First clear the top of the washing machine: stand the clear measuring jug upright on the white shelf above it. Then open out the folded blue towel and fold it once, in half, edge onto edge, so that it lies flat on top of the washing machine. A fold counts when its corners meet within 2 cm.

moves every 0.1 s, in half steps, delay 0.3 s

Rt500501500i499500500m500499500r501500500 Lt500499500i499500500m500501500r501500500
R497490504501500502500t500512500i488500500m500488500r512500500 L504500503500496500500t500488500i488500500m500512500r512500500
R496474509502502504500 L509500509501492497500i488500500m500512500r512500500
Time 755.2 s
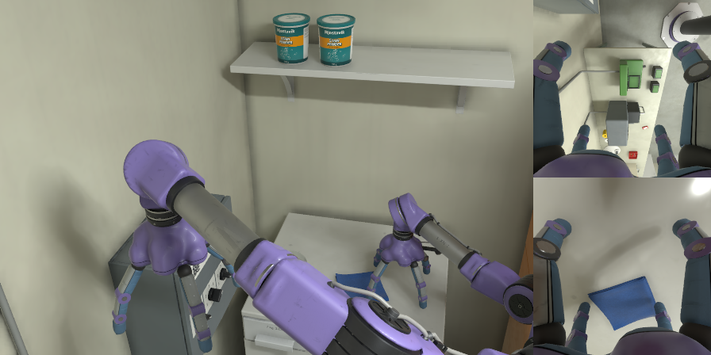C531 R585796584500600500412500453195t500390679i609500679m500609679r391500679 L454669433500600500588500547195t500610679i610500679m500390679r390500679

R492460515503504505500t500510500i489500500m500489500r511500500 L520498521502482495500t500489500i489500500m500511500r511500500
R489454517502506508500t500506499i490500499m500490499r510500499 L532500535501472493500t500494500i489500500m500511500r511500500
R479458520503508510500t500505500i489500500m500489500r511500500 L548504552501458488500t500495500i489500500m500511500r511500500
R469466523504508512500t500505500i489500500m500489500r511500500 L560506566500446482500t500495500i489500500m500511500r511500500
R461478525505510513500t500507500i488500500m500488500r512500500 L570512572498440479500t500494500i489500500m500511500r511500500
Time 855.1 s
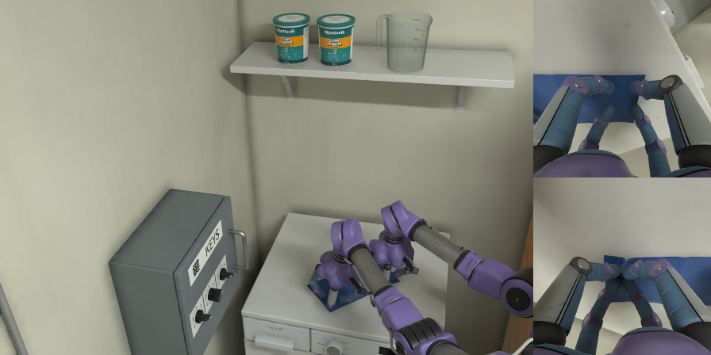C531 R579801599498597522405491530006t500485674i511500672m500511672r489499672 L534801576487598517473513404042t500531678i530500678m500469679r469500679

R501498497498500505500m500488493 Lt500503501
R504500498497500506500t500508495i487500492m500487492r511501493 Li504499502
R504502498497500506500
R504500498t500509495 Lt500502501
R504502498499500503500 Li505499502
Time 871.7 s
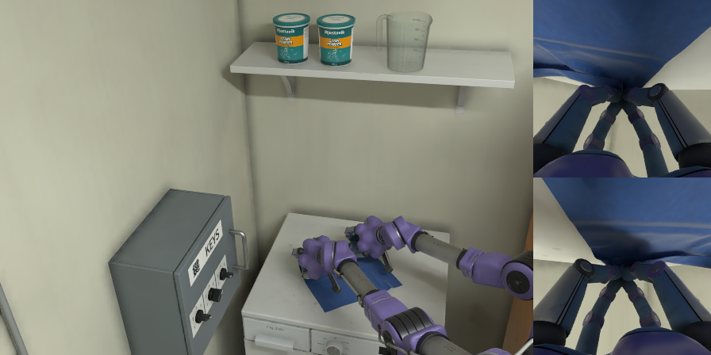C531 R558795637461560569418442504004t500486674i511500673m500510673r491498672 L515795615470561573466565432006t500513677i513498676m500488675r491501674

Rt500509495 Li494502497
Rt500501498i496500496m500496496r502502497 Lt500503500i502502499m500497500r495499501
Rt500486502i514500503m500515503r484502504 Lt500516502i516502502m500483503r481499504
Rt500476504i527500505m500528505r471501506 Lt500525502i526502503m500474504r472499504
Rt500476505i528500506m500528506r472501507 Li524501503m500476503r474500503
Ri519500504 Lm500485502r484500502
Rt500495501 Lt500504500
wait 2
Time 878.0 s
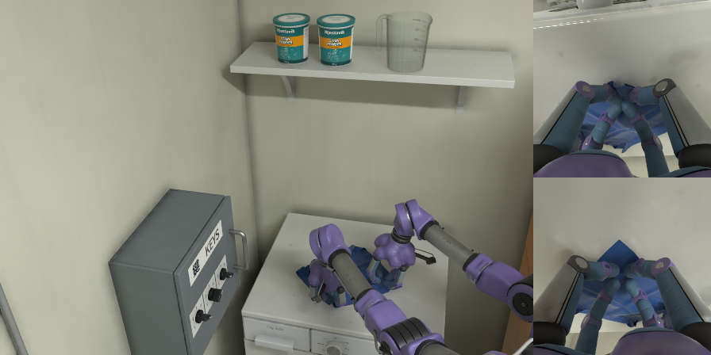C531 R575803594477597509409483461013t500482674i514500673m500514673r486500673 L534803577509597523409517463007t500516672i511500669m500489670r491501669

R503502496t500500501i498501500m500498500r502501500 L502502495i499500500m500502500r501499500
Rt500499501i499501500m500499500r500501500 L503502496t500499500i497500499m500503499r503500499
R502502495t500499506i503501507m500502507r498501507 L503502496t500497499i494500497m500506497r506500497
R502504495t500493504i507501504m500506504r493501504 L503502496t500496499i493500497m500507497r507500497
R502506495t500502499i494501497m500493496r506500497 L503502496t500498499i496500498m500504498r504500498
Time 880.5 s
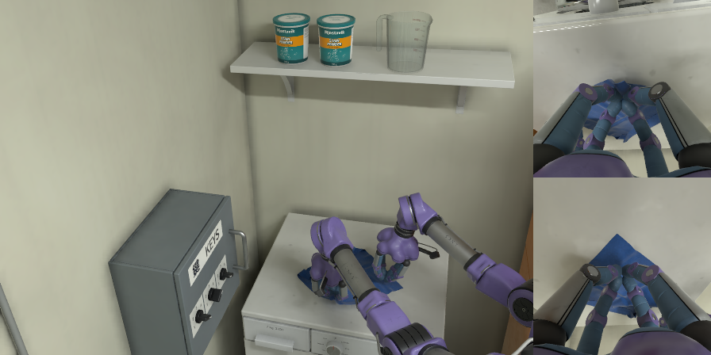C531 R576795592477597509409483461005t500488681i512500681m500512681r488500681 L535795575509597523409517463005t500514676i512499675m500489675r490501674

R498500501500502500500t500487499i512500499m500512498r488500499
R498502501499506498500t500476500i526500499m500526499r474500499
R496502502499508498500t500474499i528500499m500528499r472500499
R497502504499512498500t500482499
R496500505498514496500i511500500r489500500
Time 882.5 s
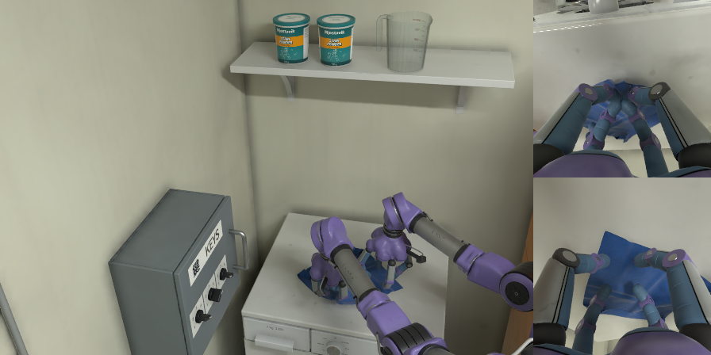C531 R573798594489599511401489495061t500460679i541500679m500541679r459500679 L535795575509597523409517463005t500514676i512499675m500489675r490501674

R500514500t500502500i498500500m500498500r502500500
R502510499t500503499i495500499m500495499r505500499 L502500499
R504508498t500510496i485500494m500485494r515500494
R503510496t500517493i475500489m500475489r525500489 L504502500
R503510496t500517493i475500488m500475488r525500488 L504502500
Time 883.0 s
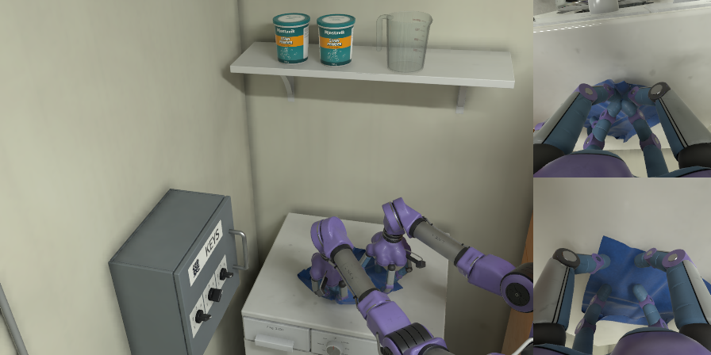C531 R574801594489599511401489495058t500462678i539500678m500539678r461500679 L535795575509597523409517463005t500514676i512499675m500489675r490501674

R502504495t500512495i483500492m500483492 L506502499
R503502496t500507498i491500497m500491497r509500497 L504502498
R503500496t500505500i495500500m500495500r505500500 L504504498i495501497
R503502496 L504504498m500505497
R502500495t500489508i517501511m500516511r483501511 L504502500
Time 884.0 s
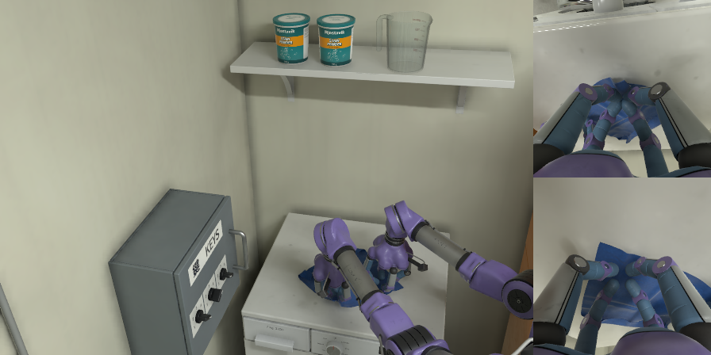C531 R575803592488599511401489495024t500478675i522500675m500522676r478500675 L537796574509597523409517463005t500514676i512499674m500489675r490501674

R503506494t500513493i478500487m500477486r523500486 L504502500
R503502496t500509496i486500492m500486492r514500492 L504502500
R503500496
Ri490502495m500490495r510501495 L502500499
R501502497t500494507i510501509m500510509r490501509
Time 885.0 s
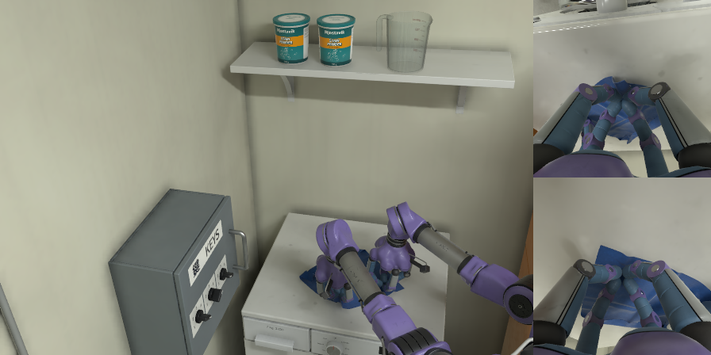C531 R576802591488599511401489495009t500487677i514500677m500516679r484500679 L539796574509597523409517463005t500514676i512499674m500489675r490501674

R503510496
Rt500504500i496499500m500493499r506500499
Rt500505500i495499500m500492500r509500500
Rt500505500i494499501m500491500r510500500
Rt500506500i492499501m501489498r511500498
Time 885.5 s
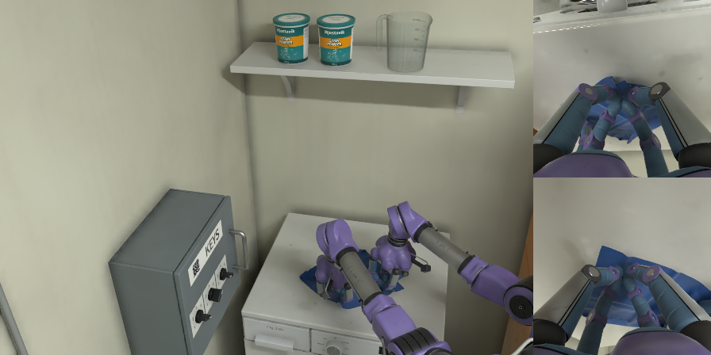C531 R576802590488599511401489495003t500490679i511501679m500513681r487500681 L539796574509597523409517463005t500514676i512499674m500489675r490501674

R502514499t500509499i490499499m501488496r511500496
Rt500514492i482500490m501477489r523500489
R503518496t500523485i469499481m501464480r535500480
R500514496t500527481i461499475m501456473r543499473
R502508499
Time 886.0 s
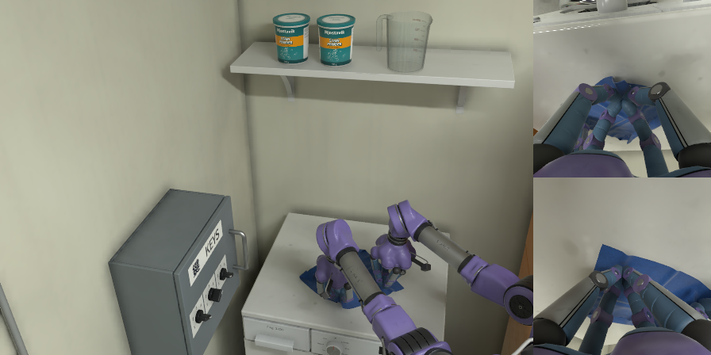C531 R576801591488599511401489495003t500490683i509501683m499512685r488501684 L539796574509597523409517463005t500514676i512499674m500489675r490501674

R502500499
R501490497
R501480497
R500478500i462500475
R500486500
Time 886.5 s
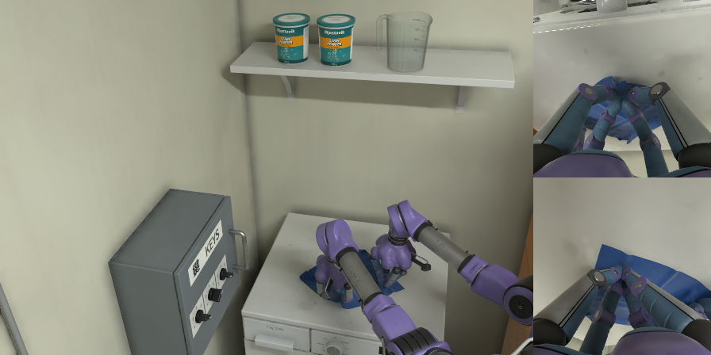C531 R576801590489599511401489495001t500490682i508500683m499510684r491499683 L539797574509597523409517463005t500514676i512499674m500489675r490501674

hold
R500498500t500504497i497500497m501494497r505501497
Ri498500496m501496495r503501496
hold
Rt500507496i495500495m500493494r505500494
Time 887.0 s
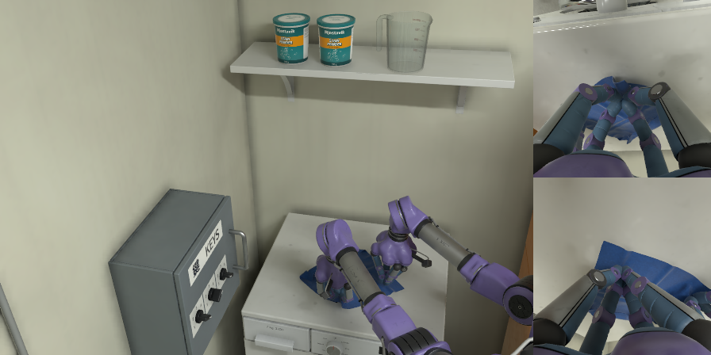C531 R577797590488599511401489495001t500489682i509500683m500510684r491499683 L539797574509597523409517463005t500514676i512499674m500489675r490501674

Rt500510495i488499493m500486492r512500492
Rt500508495i490499494m500487493r511499493
Rt500505497i493499496m500491495r508500496
hold
Rt500506497i493500496m500490495r509500495
Ri492500496
Rr509500495
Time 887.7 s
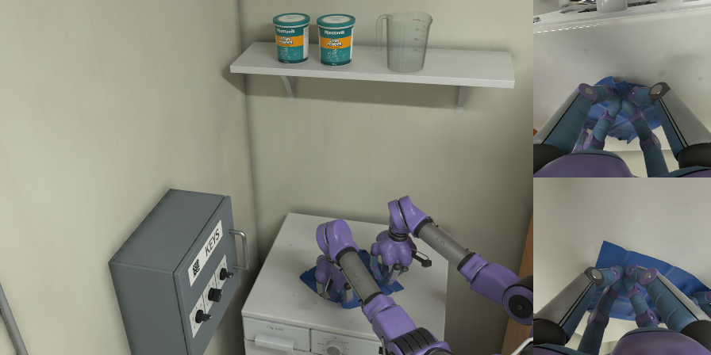C531 R577797590488599511401489495003t500490680i510501681m499513682r489501682 L539797574509597523409517463005t500514676i512499674m500489675r490501674

hold
Rt500505497i493500496m499490494
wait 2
Rt500505497r509501495
Rt500500498i498500497m500495496r503501496
Rt500482501i517501501m500513500r485501500
R501500502500502500500t500466500i535501500m500531499r467500499
R502500504t500466500i538501500m500535499r463500500
R500500504500504500500t500476498i527500499m500527498r473500499
R500500504500504500500t500490499i513499499
R501500506500504500500m500505499r496499499
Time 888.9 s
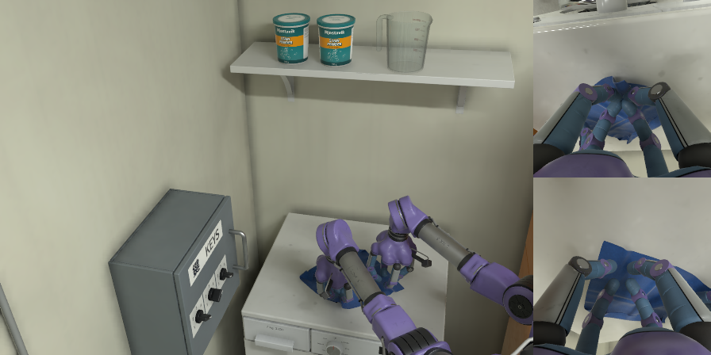C531 R577797590489599511401489496042t500467680i530502680m499529680r471502680 L539797574509597523409517463005t500514676i512499674m500489675r490501674

R504500507501504502500i501499500
R502500508501506502500i500499500
R502500508500506500500t500501500
R502500508500506500500m501499500
R502500508500506500500i499499500
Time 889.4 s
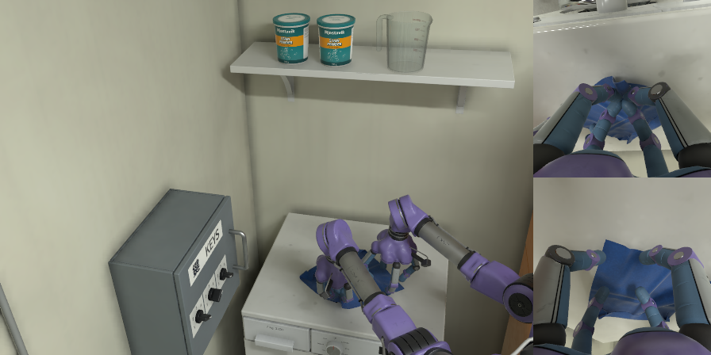C531 R577797592488599511401488500078t500451679i549502679m499549679r452501679 L539797574509597523409517463005t500514676i512499674m500489675r490501674

R501500506501508502500
R502500508501508502500
R504502507502506499500
R504500507502504499500
R500500504500504500500
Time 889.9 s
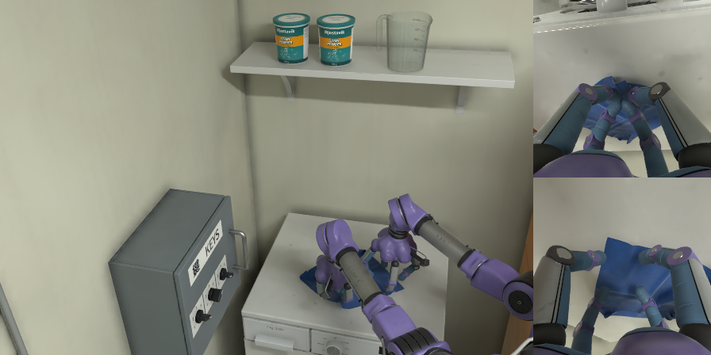C531 R577797594489599512401488506076t500452679i548500679m500548679r452501679 L539797574509597523409517463005t500514676i512499674m500489675r490501674

R500500504500504500500
R502500504500504500500
R502500504500504500500
hold
hold
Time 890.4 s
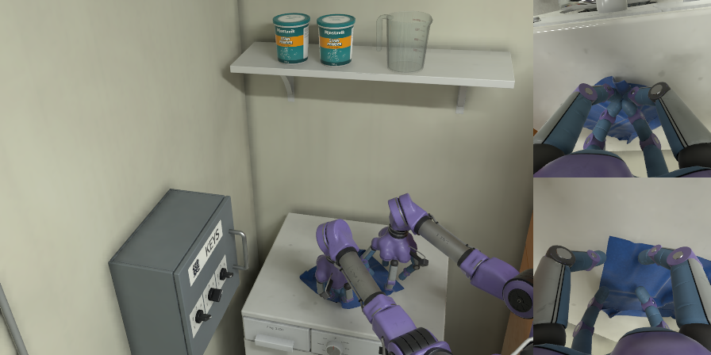C531 R578797595490599513401488510076t500452679i548500679m500548679r452501679 L539797574509597523409517463005t500514676i512499674m500489675r490501674

R500506500
R500512500
R500518500
R500516500
R500514500
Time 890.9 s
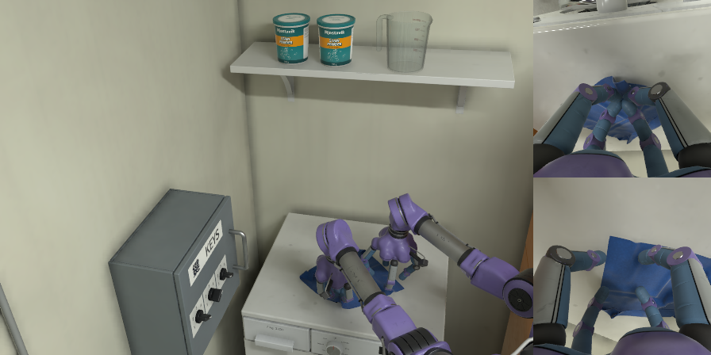C531 R578798596490599513401488511076t500452679i548500679m500548679r452501679 L539797574509597523409517463005t500514676i512499674m500489675r490501674

R500508500t500501500i499500500
R499508498t500504499i494500498m500496499r505499499
R500508496t500506498i491500497m500493498r508499498
R498508492m500493498
R497506490i497500499m500496499r504500499
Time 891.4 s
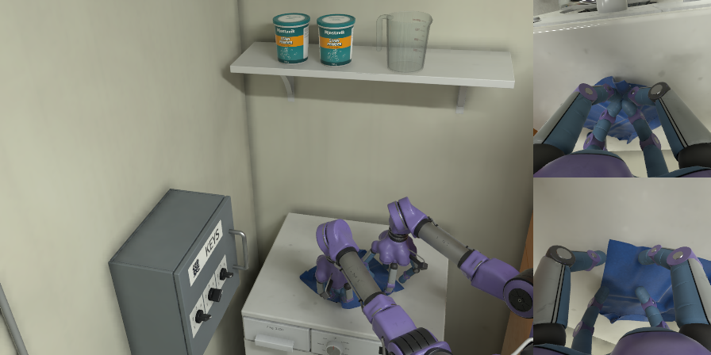C531 R578801596490599513401488511076t500452679i548500679m500548678r452501679 L539796574509597523409517463005t500514676i512499674m500489675r490501674

R498504492t500502500i498500500m500497500r503500500
R498504492t500502500i498500500
R498504492i497500500m500498500r502500499
R498504492t500502501i497500500m500498500r502500500
R501504493m500498500r502500500
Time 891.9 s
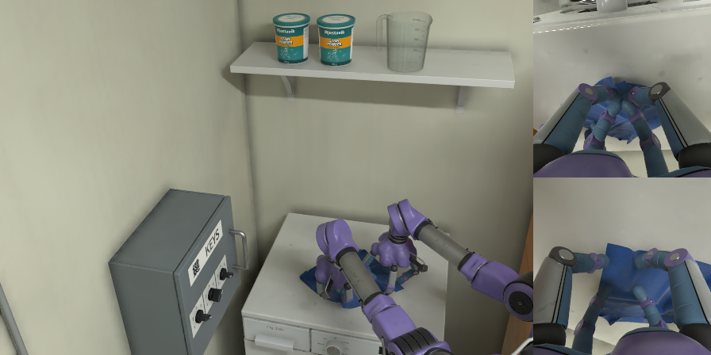C531 R578802594490599514401488511061t500459677i539500677m500540677r460500677 L539797574509597523409517463005t500514676i512499674m500489675r490501674

R500504491i498500500m500497500r502500500
R498506492t500502500i497500500m500497500r503500500
R497506490500500500500m500497500r503500500
R497506490t500502500i497500500
R497506490m500497499r503500499
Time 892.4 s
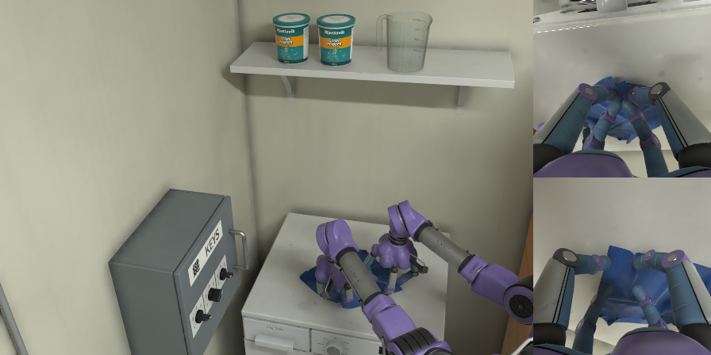C531 R578802593490599514401488511055t500462677i536500676m500537677r463500677 L539797574509597523409517463005t500514676i512499674m500489675r490501674

Rt500501500i498500499
Ri498500500
Rt500501501r502500500
Rm500499500
hold
Rt500504499i494500498m500494498r506500498
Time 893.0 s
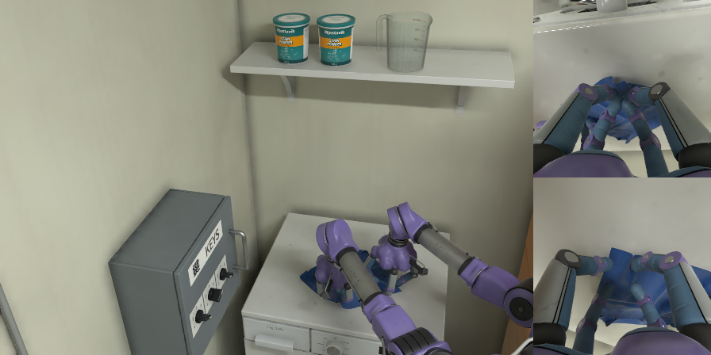C531 R578802591490599514401489511047t500466677i532500676m500533676r467500676 L539796574509597523409517463005t500514676i512499674m500489675r490501674

R498506496t500505499i492500498m500492498r507500498
R497506495499500503500i493500498r507500498
Rt500504499i495500498m500495498r505500498
R498504496i496500499m500496499r504500499
R498504496t500503499
R497502495t500502500r502500500
R498502496i498500500m500498500r502500500
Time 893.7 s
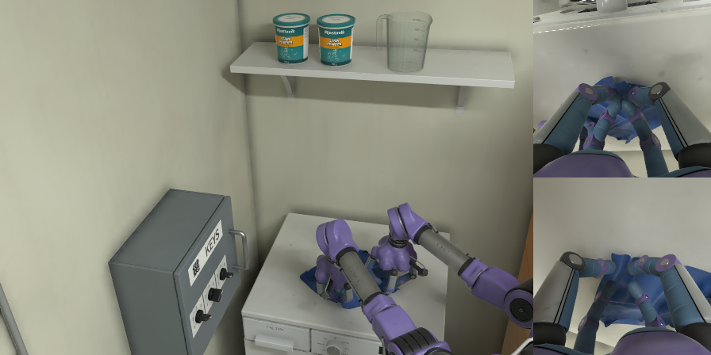C531 R577802591490599513401488511032t500473675i524500674m500525674r475500674 L539797574509597523409517463005t500514676i512499674m500489675r490501674

R499502498t500501501m500498500r502500500
Ri498500500m500498500r502500500
Rt500502500i498500499m500498500r502500499
Ri497500499m500498500r502500499
R497504499t500502500m500498500r502500500
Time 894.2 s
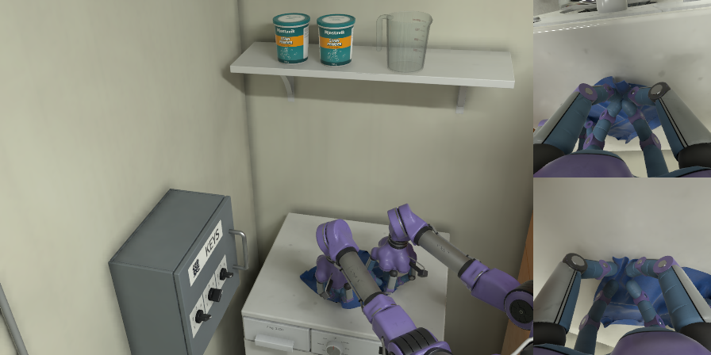C531 R577803590490599513401488511024t500477675i519500673m500521673r480500673 L539797574509597523409517463005t500514676i512499674m500489675r490501674

Rm500498500r502500500
R497502499m500498500
Rt500501501i499500501m500498500r502500500
hold
Ri498500500m500498500r502500500
Rt500501500i497500499m500498499r503500499
Rt500502500m500498499
Rm500498500r502500500
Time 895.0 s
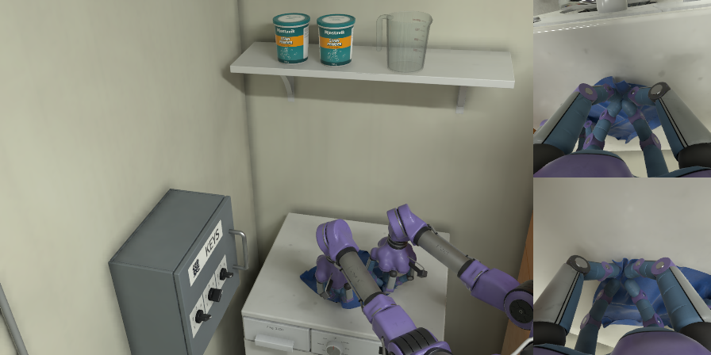C531 R577803590490599513401488511017t500481675i517500674m500518673r483500673 L539796574509597523409517463005t500514676i512499674m500489675r490501674

Ri498500500m500498500
Rt500501500r502500500
Ri498500500m500498500
Rt500501500
Rt500506498i492500496m500492496r508500496
Rt500509495i487500492m500487492r513500492
R500500500t500509495i487500492m500487492
R500498500t500508496i487499493m500488493r510501494
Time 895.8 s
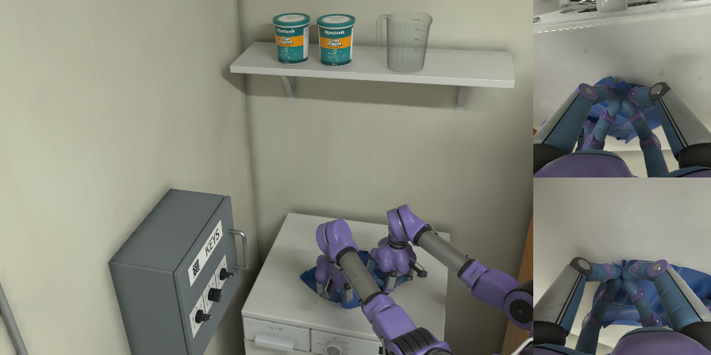C531 R576803590489599513401488511010t500484674i513500673m500514673r487500673 L539797574509597523409517463005t500514676i512499674m500489675r490501674

R501494502t500503499i494499498m500495498r502501500
R500486504499500503500t500499501i501499501m500502501r496501503
R499478507498500505500i500499501m500500501r497501503
R499474507499500507500t500501500
R499474507499500507500i498500500r500501501
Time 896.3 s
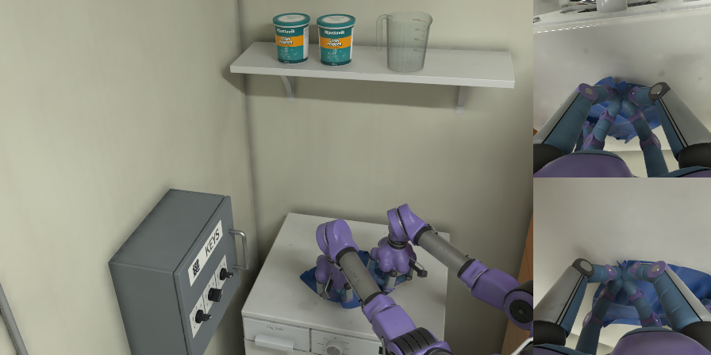C531 R577802590489598513401487511007t500485675i511501673m500512673r490499672 L539797574509597523409517463005t500514676i512499674m500489675r490501674

R501478506498498505500i498500499m500498499
R501484506t500502500i497500499m500497499r502500499
R499492503
hold
R500500500t500503499i496500498m500497499r503501499
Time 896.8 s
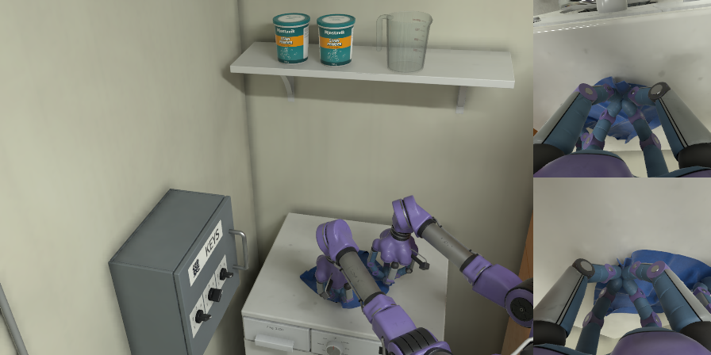C531 R576796592484598512402483511008t500485675i512500674m500513674r488500674 L539797574509597523409517463005t500514676i512499674m500489675r490501674

R500500500501500502500
Rm500496498
Rr503500499
R501500502t500503499
R500494504 L497492504503500501500i495501498r503499499
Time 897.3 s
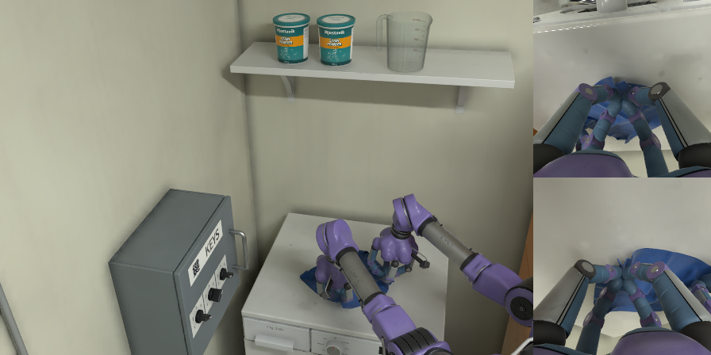C531 R576796592483598512402482510007t500486676i512501675m500513675r489500674 L539797574509597523409517463005t500514676i512499674m500489675r490501674

R501484511502500504500i495499498 L494482506505500502500m500504498
R501468520506500506500m500495498 L489466510508498502500
R502454529509500509500r503500498 L484454513511498503500
R499444537511502512500 L479442520515498503500t500496498
R496440540512502514500t500504498r504500498 L476438524516498505500
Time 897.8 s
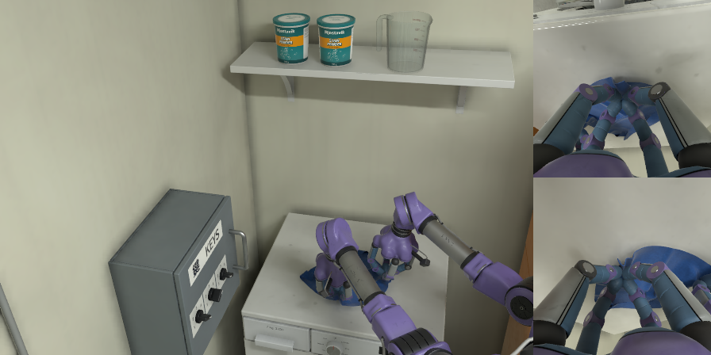C531 R576792594481597514403480510007t500486676i512501675m500513675r489500674 L538793575508596526409517464006t500514676i512499675m500489675r490501674

R494438544514500513500 L475434529519496506500
R489436547515500512500 L473434535519496506500
R483436550519502510500i494499497 L470434541522496507500
R478436552522504511500 L470436545522496507500
R474436554522504511500t500505498i493499497m500494497r505501498 L470434550524496507500t500495498i494501497m500506497r505499498
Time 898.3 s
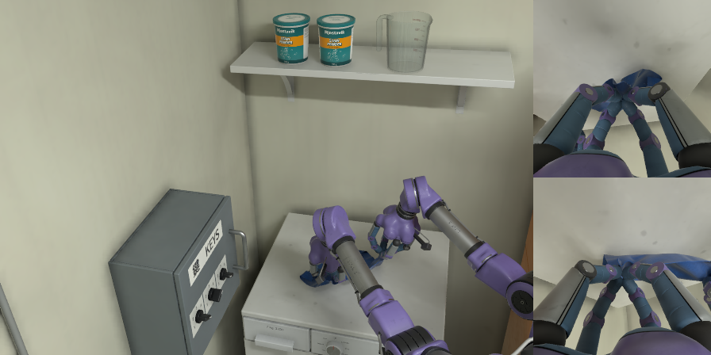C531 R575778604472593524405469508006t500486676i512501675m500512675r489499674 L532778581504592539409519464006t500514676i512499675m500489675r490501674

R474436554522504511500 L469434553524496507500t500494497i492501495m500509495r507499496
R474436554523502510500t500507496i490499495m500491495r508501496 L469438553524496507500t500492495i489501493m500511493r510499494
R473440553523502510500t500509495i487499493m500488494r511500494 L470442550523496508500t500490494i486501492m500514492r512499492
R473444553522504511500t500511494i485499491m500485492r513500492 L470444550523496508500t500488493i484501490m500516490r514499491
R473448553522504511500t500512493i483499489m500483490r515501491 L471448552521496509500t500487492i482501488m500518488r516499489
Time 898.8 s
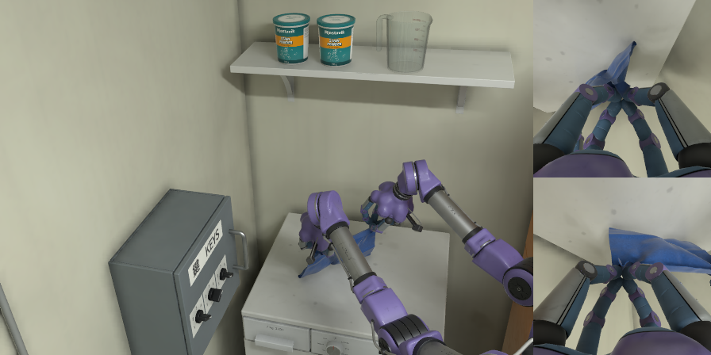C531 R569761618464584541409459504006t500487677i511501676m500512675r490500675 L524761595497583556409520465005t500514676i512499675m500489675r490501674

R473454551523504508500t500514492i480499487m500481488r517501489 L471452552521494509500
R473456551523504508500 L473456551521494509500i482501489
R470458550521504509500 L474460550521494509500
R472460549520504508500t500514491 L474460550519496510500
R475462547520504508500r517501489 L475460547518496509500
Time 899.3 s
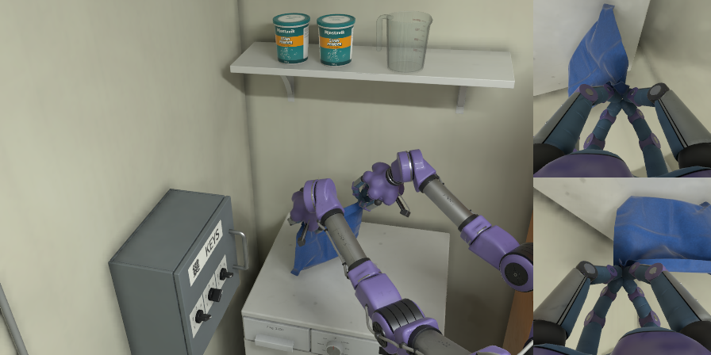C531 R562747633460572557412452498004t500487677i511501676m500511675r491499674 L516747608489571570409520465003t500513676i512499675m500490675r491501674

R477466542519502506500 L475466543515496508500
R483476532514502506500 L483476532513496507500
R488484520509502504500 L491486521509498504500
R496494509 L496494509
Rt500509495i486499492m500488493r510501494 Lt500492496i489501494m500511494r509499495
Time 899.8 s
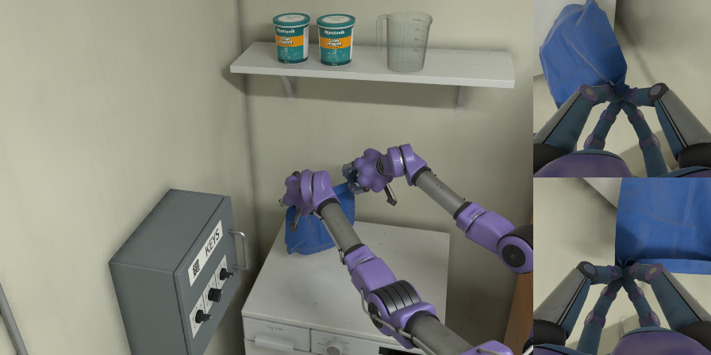C531 R554736646457558570416447492003t500488677i511501676m500511675r492499674 L509736621481558579408518464003t500513676i512499675m500490675r491501674

Rt500505497i493499496m500494497r503501498 L500500500t500497499i496501498m500504498r502499499
Li495501498
Lt500496498m500505497r504499498
Rt500506497r505501497 Li494501497m500506497
hold
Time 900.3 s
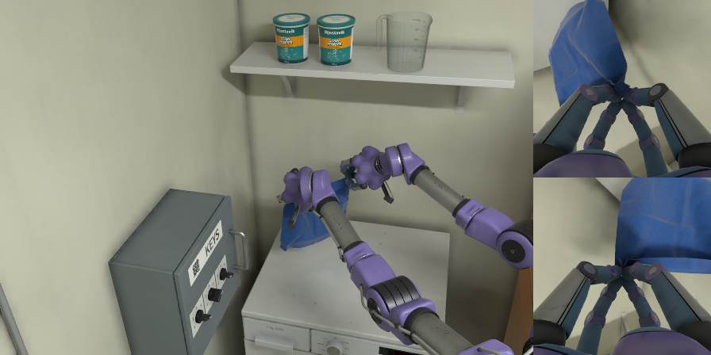C531 R554735647457556571416446492005t500487677i511501676m500512676r490499675 L508735623480556580408518465005t500514677i512499676m500489676r490501675

hold
hold
hold
hold
hold
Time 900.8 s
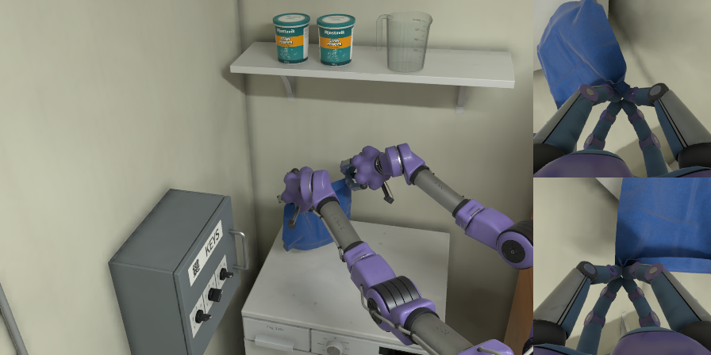C531 R554735647457556571416446492005t500487677i511501676m500512676r490499675 L508735623480556581408518465006t500514677i512499676m500489676r490501675

hold
hold
hold
hold
hold
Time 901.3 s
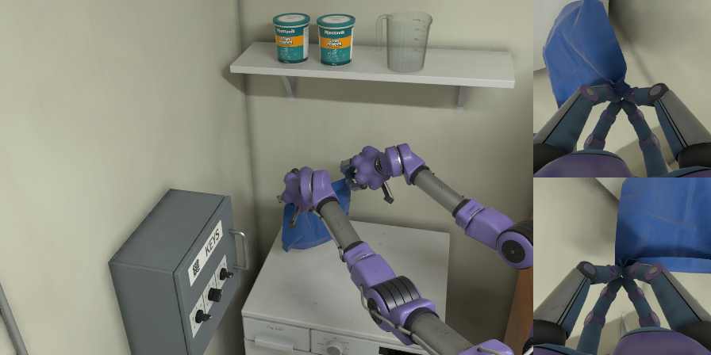C531 R554735647457556571416446492005t500487677i511501676m500512676r490499675 L508735623480556581408518465006t500514677i512499676m500489676r490501675

hold
hold
hold
hold
hold
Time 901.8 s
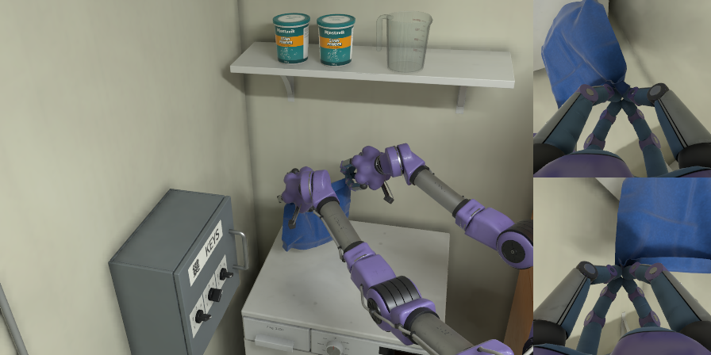C531 R554735647457556571416446492005t500487677i511501676m500512676r490499675 L508735623480556581408518465006t500514677i512499676m500489676r490501675

R501506497499500498500 L502508499
R503516496 L504518495497500499500
R507532492495500498500 L507536492495500498500
R511544487491500496500 L509550486492502498500
R517552480490498494500 L514562479488502495500
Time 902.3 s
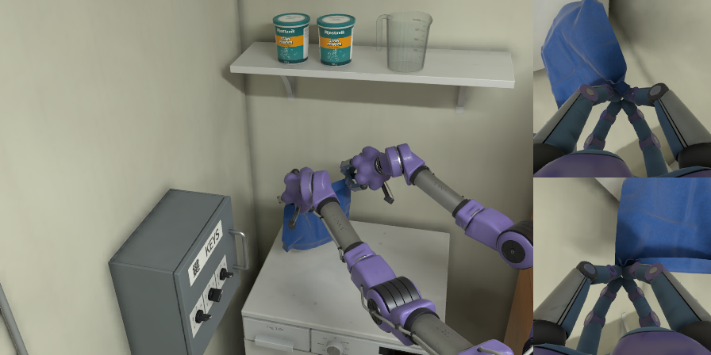C531 R554736647458557571416447492005t500487677i511501676m500512676r490499675 L508736622480556580408518464006t500514677i512499676m500489676r490501675

R520558474489498492500 L517562473486502494500
R524560465485500490500 L522564464483502493500
R526560459483500489500 L525564457481504494500
R528562451480498488500t500507496i491499495m500492495r506501496 L527562452480504492500t500494497i492501496m500508496r506499497
R530564450478498489500t500509496i488499494m500489494r509501495 L530560450477504492500t500492496i490501494m500510494r509499495
